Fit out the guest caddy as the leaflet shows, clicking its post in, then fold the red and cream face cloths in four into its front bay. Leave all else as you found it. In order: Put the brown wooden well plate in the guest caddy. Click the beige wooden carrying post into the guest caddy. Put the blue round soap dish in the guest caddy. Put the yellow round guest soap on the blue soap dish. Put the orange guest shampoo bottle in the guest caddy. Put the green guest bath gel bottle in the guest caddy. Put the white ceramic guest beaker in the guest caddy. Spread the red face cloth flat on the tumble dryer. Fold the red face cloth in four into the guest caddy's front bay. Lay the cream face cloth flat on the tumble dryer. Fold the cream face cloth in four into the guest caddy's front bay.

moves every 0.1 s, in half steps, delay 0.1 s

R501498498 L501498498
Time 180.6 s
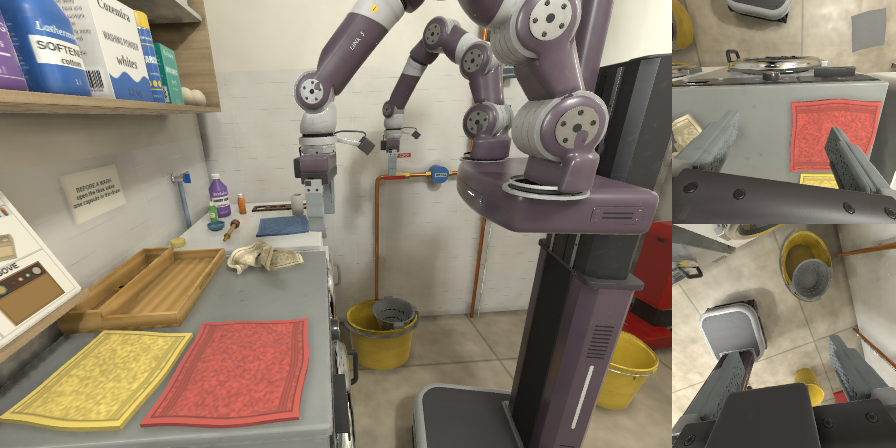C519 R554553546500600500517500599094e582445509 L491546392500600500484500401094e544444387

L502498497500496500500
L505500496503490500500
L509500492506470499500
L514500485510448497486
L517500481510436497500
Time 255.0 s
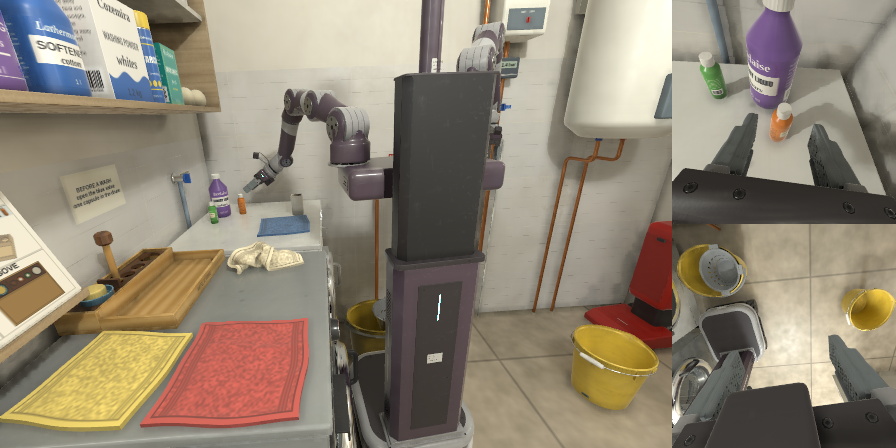C519 R652553567500600500599500514094e625445529 L394571588419557511513500599056e466485546

L463542502
L454550505
L452550504502500501500
L459540504
L472528501
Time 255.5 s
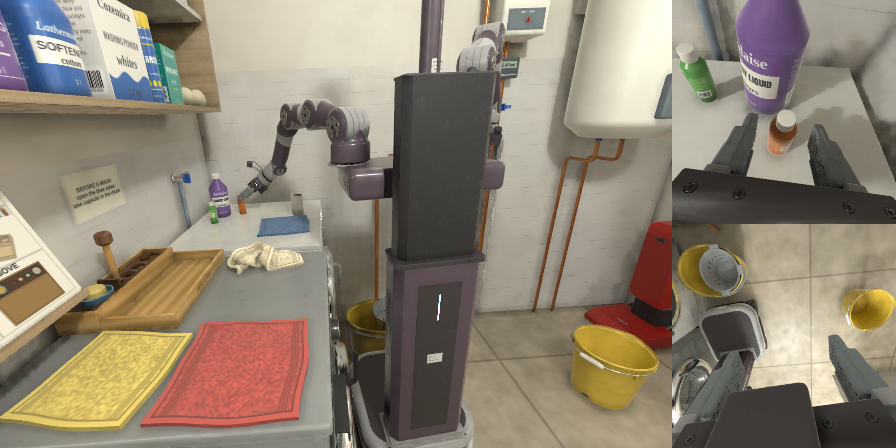C519 R652553567500600500599500514094e625445529 L385581589419558510512500599056e461498546

L482516501
hold
L498500499500500500460
L498498499500500500460
L498500499500500500460
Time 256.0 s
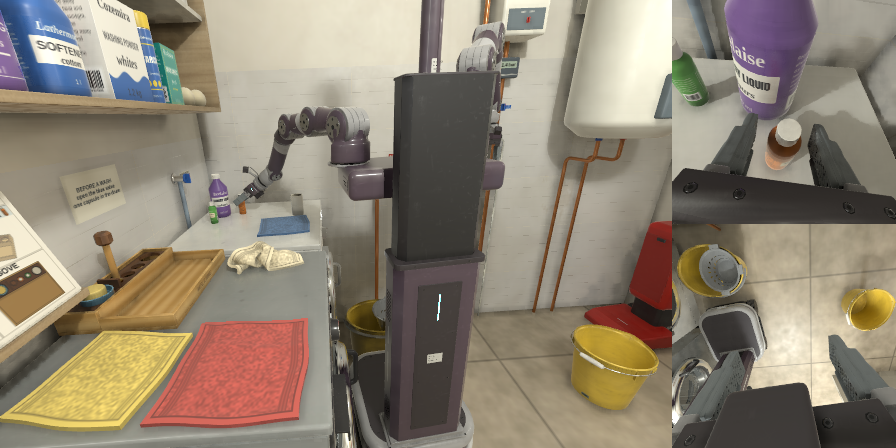C519 R652553567500600500599500514094e625445529 L380585590419557510512500599041e459505545

L498500499500500500469
hold
hold
hold
hold
L501484498
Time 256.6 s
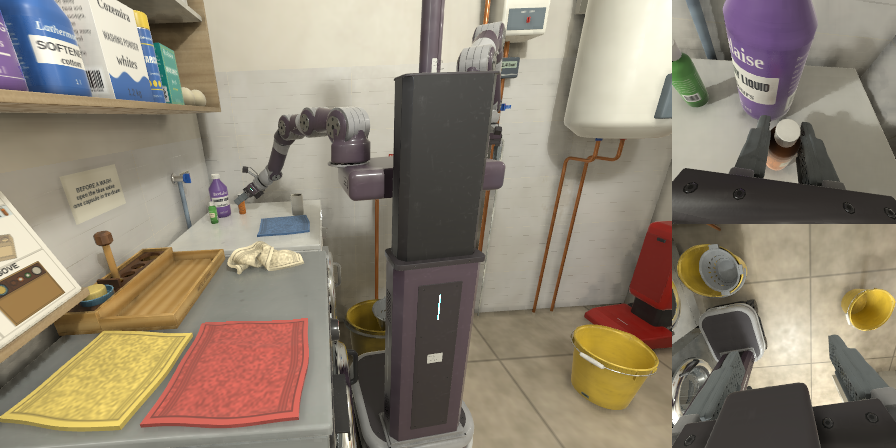C519 R652553567500600500599500514094e625445529 L380585590419557510512500599030e459506545

L502468494
L499456474
L497458445
L495464408
L492472378500498500500
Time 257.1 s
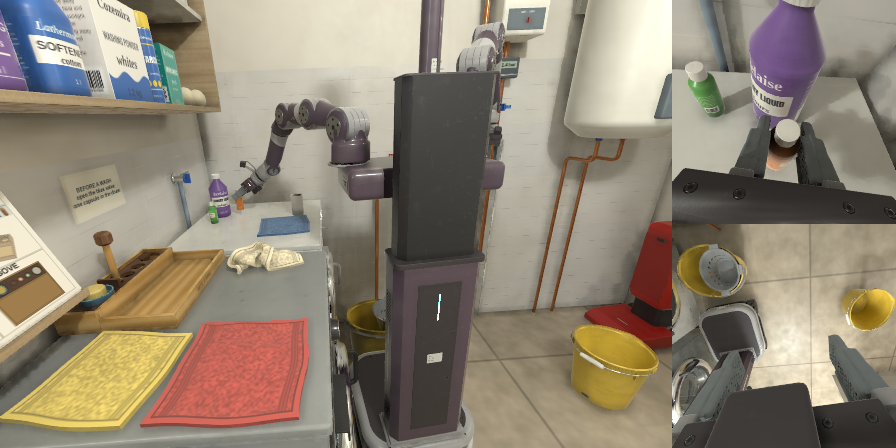C519 R652553568500600500599500514094e625445529 L379577580419557511513500599030e457491541

L491478367500490500500
L491480367500482500500
L488482368498474499500
L486482366498468499500
L485482365499466502500
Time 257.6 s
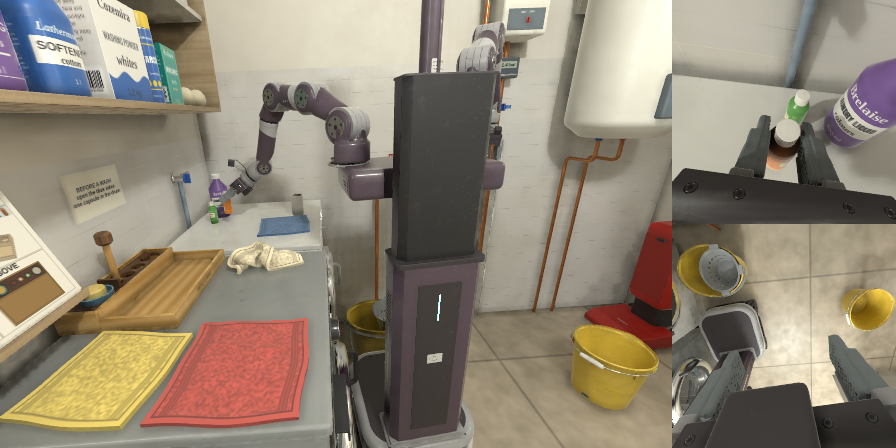C519 R652553567500600500599500514094e626445529 L377573550418557501500499600030e452480530

L481482363499466502500
L480484364499464502500
L479486363500464500500
L479486366498466499500
L478486370498466499500
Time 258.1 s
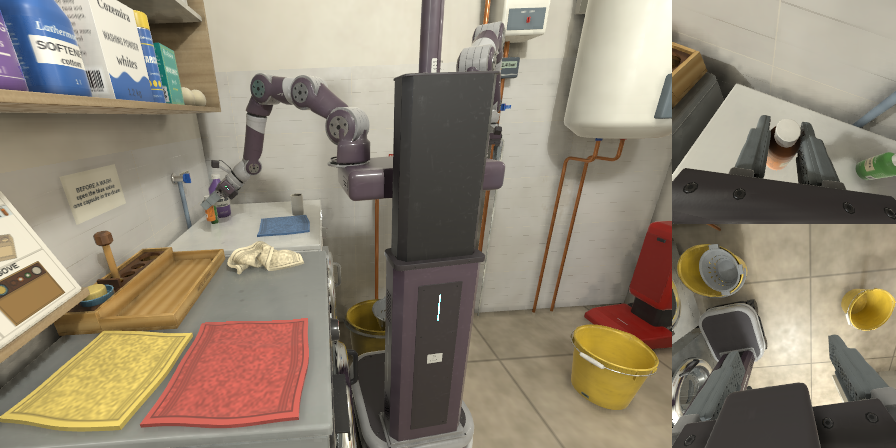C519 R652553567500600500599500514094e626445529 L372569512422558474468499595030e444474514

L479486369499466502500
L478488367499466502500
L479488366499466502500
L478488367500466500500
L479490369500466500500
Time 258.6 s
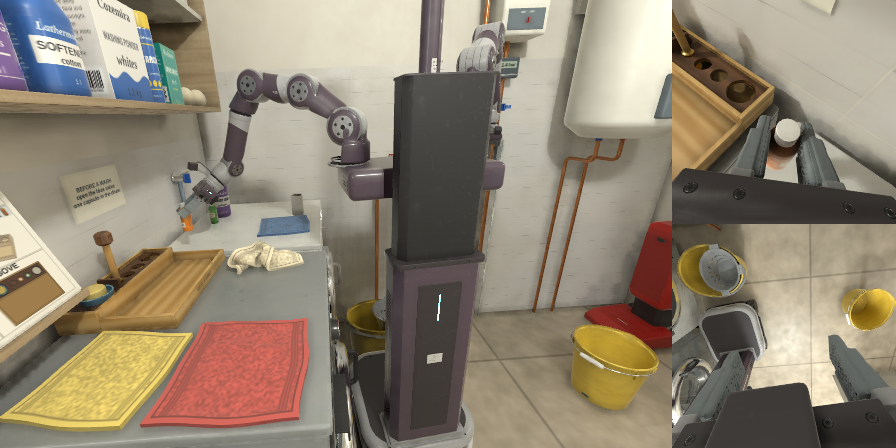C519 R652553567500600500599500514094e626445529 L366566478433557453442500582030e439474498

L479490369500466500500
L481490370499468502500
L481490373499468502500
L479496369499466502500
L475502368499468502500
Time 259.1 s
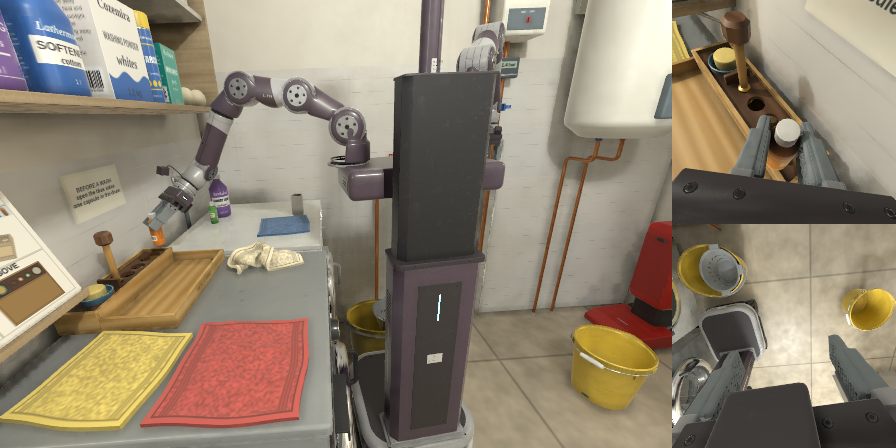C519 R652553567500600500599500514094e626445529 L361565445450558436421500561030e434479483

L473514387499480502500
L474526412499492502500
L477528445
L483522467
L491510486500500500500
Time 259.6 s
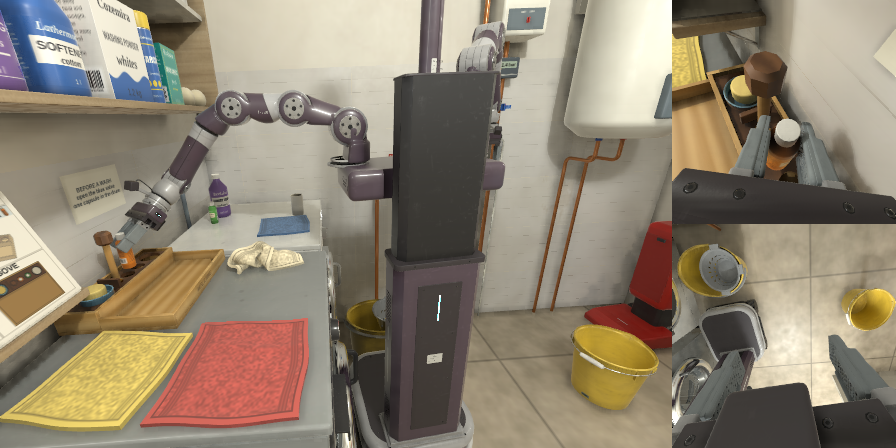C519 R652553567500600500599500514094e626445529 L355571424456557431416500554030e430491472

hold
hold
L503498500
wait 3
L504498501
hold
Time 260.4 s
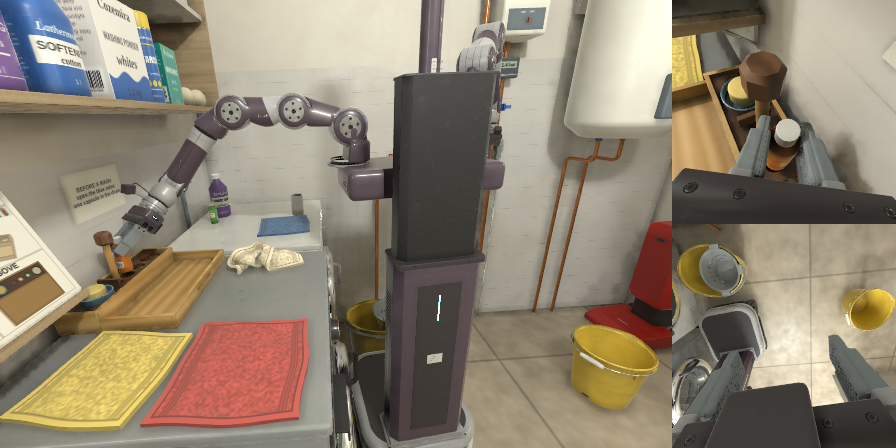C519 R652553567500600500599500514094e625445529 L354572424456558431415500553030e430492472

hold
L502496501
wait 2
L502500497
L502506497
L504512495
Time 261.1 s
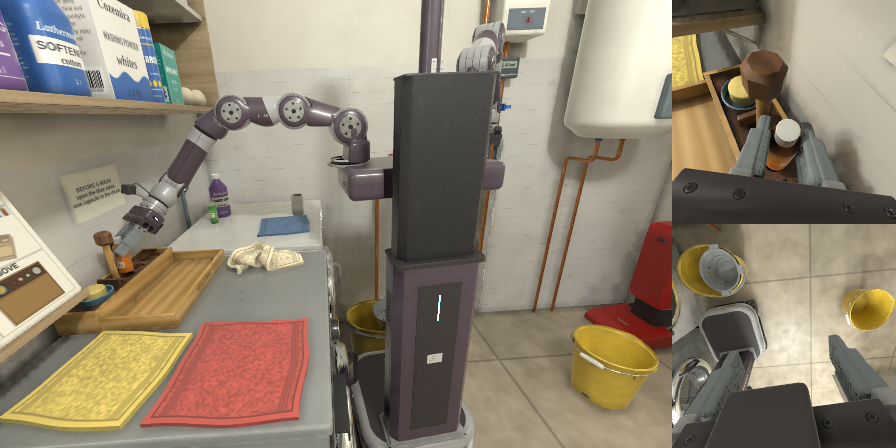C519 R652553567500600500599500514094e626445529 L354572424456558431415500553030e430492472

L502518497501500498500
L502522497
L501528498
L503534500
L502532501
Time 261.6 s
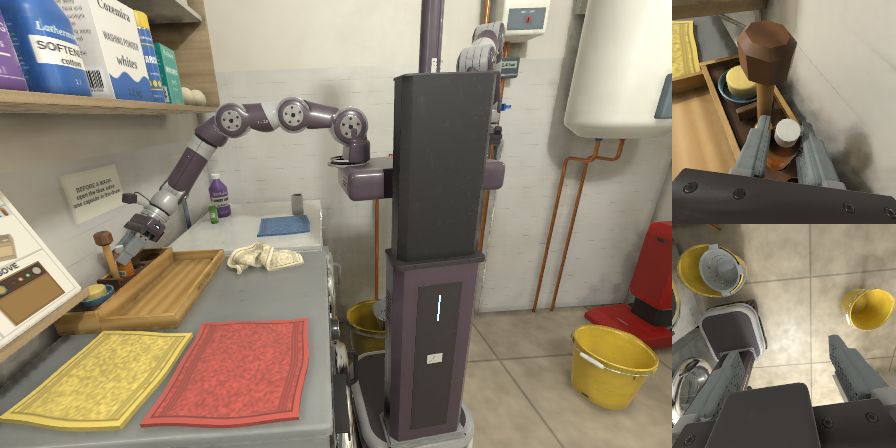C519 R652553567500600500599500514094e626445529 L354579423457558431415500553030e430497471

L503526500
L503516500
L503506500
hold
hold
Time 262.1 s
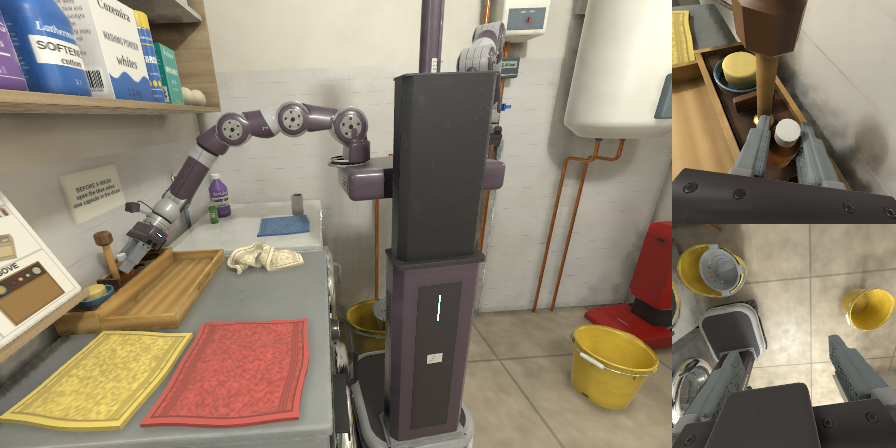C519 R652553567500600500599500514094e626445529 L354583423456558431415500553030e429503471

hold
L502498501500500500510
L502496501500500500507
hold
hold
L507490508
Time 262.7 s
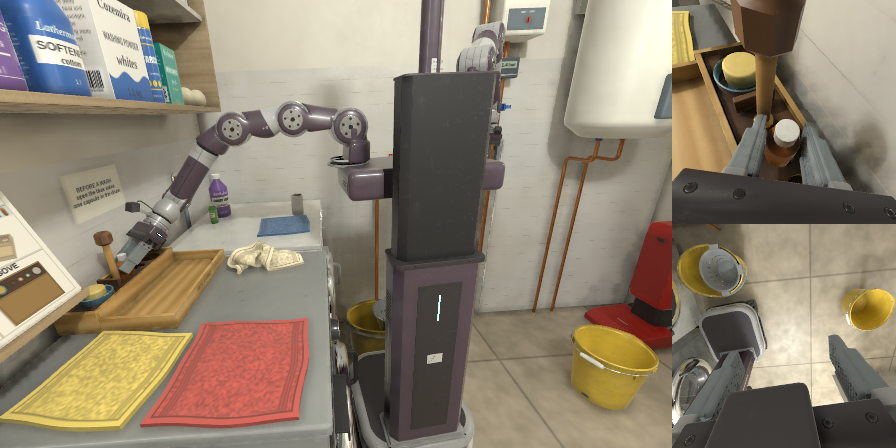C519 R652553567500600500599500514094e626445529 L354583423456558431415500553037e429503471

L514480518
L525464537
L535454557
L535458582500504500500
L533470605500510500506
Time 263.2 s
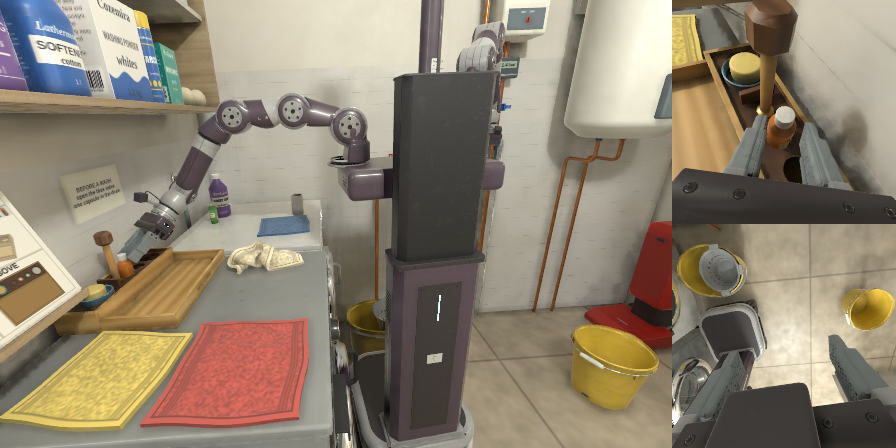C519 R652553567500600500599500514094e626445529 L359576433456558431416499554037e431490478

L530484619500520497500
L525490625501530496507
L520494629501536496500
L517496629502536497506
L514498627502536497500
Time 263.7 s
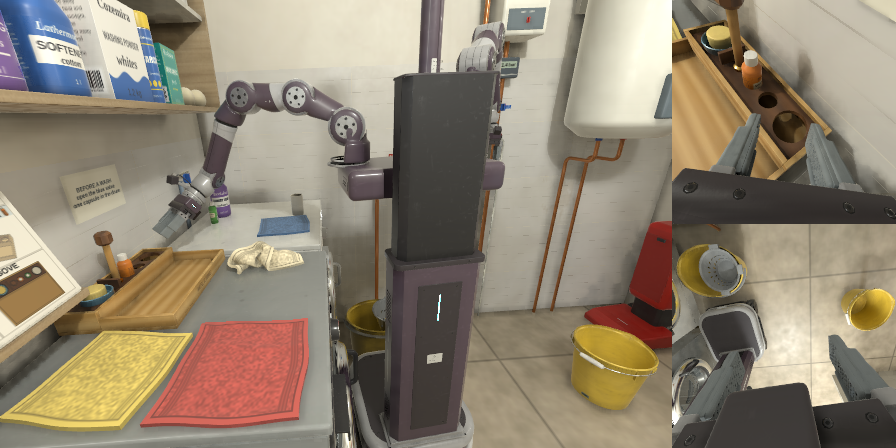C519 R652553567500600500599500514094e625445529 L365573464442558443431501572056e436480494

L511498631502538497500
L509498637502538497500
L506498640502540497500
L508500632501538496500
L505496625502536497500
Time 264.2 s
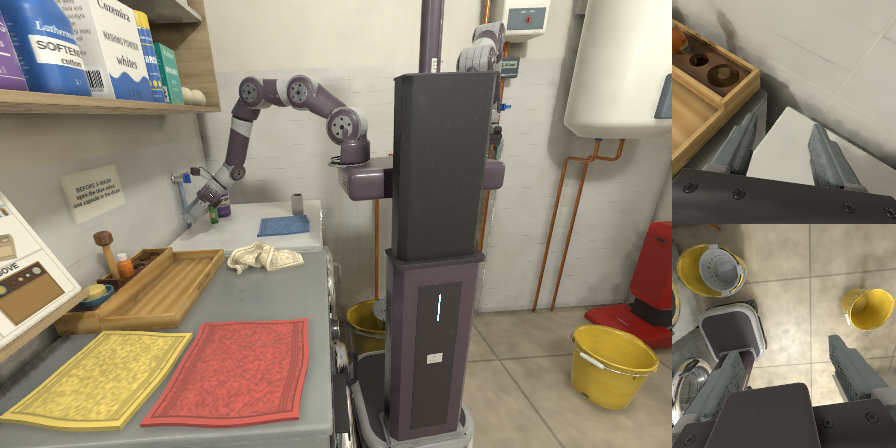C519 R652553567500600500599500514094e625445529 L367573496429560464455501589056e440478506

L505494625502536497500
L506494628502538497500
L508494632502538497500
L508492634502538497500
L511490631502538497500
